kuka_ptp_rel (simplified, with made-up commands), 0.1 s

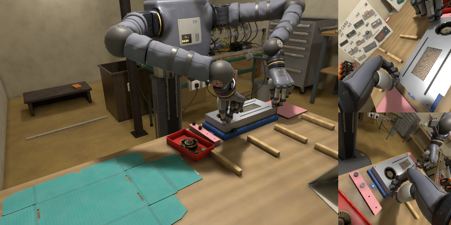R joints 88 39 -105 83 129 -66 -83, 509 -135 74, -1 -1 -100, -41 91 0, 4, tips 14 35 124, 24 54 126, 6 54 125, -10 41 57, -22 41 51. L joints 99 44 -120 116 48 -44 66, 515 120 73, 0 1 -100, -89 46 0, 4, tips 15 -37 124, 24 -56 126, 6 -55 125, -10 -41 57, -22 -41 52. Torso joints 717. Base. Camera 1061 -686 468, -78 46 -43, 53 85 -4

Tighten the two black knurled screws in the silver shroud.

R: PTP_REL {A1 0.88, A2 1.69, A3 -1.37, A4 2.82, A5 -1.23, A6 4.74, A7 5.88}
R: GRIP(0.0)
R: SET_ring({ring_x 0.1, ring_y 2.3, ring_z -1.1})
L: PTP_REL {A1 3.17, A2 -1.27, A3 -4.38, A4 -1.70, A5 7.09, A6 6.50, A7 -10.09}
L: GRIP(0.0)
L: SET_ring({ring_x -1.0, ring_y -0.4, ring_z 0.0})
